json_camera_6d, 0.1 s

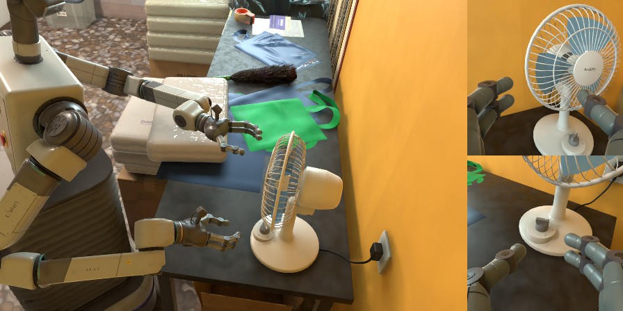R -11 213 1077, 83 8 55, 44 52 -74, 45, tips 0 -32 146, 12 30 147, -12 31 147. L 45 -39 1123, 82 38 -42, -57 56 -60, 75, tips 0 47 146, 12 -45 147, -12 -45 147. Camera 991, 4 -73 -68
{"right": {"position": [-0.011, 0.213, 1.077], "rotation": [0.340, -0.853, -0.397, 0.436, 0.517, -0.737], "gripper": 0.045, "thumb": [0.000, -0.032, 0.146], "index": [0.012, 0.030, 0.147], "middle": [-0.012, 0.031, 0.147]}, "left": {"position": [0.045, -0.039, 1.123], "rotation": [-0.006, -0.736, -0.677, -0.569, 0.560, -0.603], "gripper": 0.075, "thumb": [0.000, 0.047, 0.146], "index": [0.012, -0.045, 0.147], "middle": [-0.012, -0.045, 0.147]}}

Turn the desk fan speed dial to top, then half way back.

{"right": {"position": [-0.014, 0.212, 1.075], "rotation": [0.338, -0.853, -0.399, 0.436, 0.517, -0.737], "gripper": 0.046, "thumb": [0.000, -0.032, 0.145], "index": [0.012, 0.031, 0.147], "middle": [-0.012, 0.031, 0.147]}, "left": {"position": [0.030, -0.046, 1.130], "rotation": [-0.008, -0.737, -0.676, -0.571, 0.559, -0.602], "gripper": 0.080, "thumb": [0.000, 0.049, 0.146], "index": [0.012, -0.048, 0.146], "middle": [-0.012, -0.048, 0.147]}}
